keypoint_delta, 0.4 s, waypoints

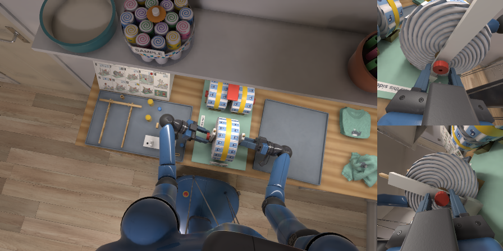R 274 1183 186, -96 -6 26, 9 85 52, 46. L 91 1196 211, 88 39 -27, -16 -29 -94, 46. Base. Camera 1312, 0 98 22, 100 0 0

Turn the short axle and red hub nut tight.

R500502502497525485500460499 L502503507500489502493496463 B500500500
